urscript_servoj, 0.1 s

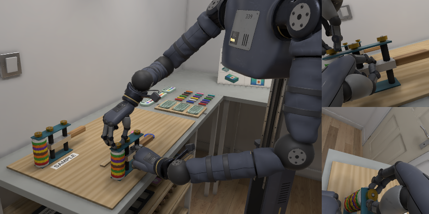R joints 36 27 -64 102 19 -68 45, 506 -38 993, 0 1 -100, 94 35 0, 17, tips 15 31 124, 24 63 125, 6 63 125, -10 43 56, -22 42 51. L joints 3 12 -34 75 103 -33 -75, 416 -58 892, 4 -69 -72, -64 54 -54, 0, tips 33 -78 94, 29 -110 121, 6 -40 64, -10 -37 59, -22 -38 54. Torso joints 910. Camera 623 767 1423, -29 -89 -35, -96 29 4
servoj([0.6362, 0.4687, -1.1120, 1.7871, 0.3313, -1.1786, 0.7940]) # right
rq_move(209) # right
set_thumb([0.015, 0.031, 0.124]) # right
set_index([0.024, 0.063, 0.125]) # right
set_middle([0.006, 0.063, 0.125]) # right
set_ring([-0.010, 0.043, 0.056]) # right
set_little([-0.022, 0.042, 0.051]) # right
servoj([0.0531, 0.2047, -0.5945, 1.3158, 1.8014, -0.5763, -1.3118]) # left
rq_move(255) # left
set_thumb([0.033, -0.078, 0.094]) # left
set_index([0.029, -0.110, 0.121]) # left
set_middle([0.006, -0.040, 0.064]) # left
set_ring([-0.010, -0.037, 0.059]) # left
set_little([-0.022, -0.038, 0.054]) # left
set_torso([0.910])

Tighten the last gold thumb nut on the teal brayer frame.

servoj([0.5710, 0.3075, -1.0547, 1.7401, 0.0570, -1.4963, 1.1587]) # right
rq_move(248) # right
set_thumb([0.017, 0.045, 0.120]) # right
set_index([0.023, 0.058, 0.123]) # right
set_middle([0.006, 0.058, 0.123]) # right
set_ring([-0.011, 0.042, 0.056]) # right
set_little([-0.021, 0.041, 0.051]) # right
servoj([0.0701, 0.2113, -0.6230, 1.2926, 1.7634, -0.5557, -1.2658]) # left
set_index([0.022, -0.084, 0.127]) # left
set_little([-0.022, -0.037, 0.055]) # left
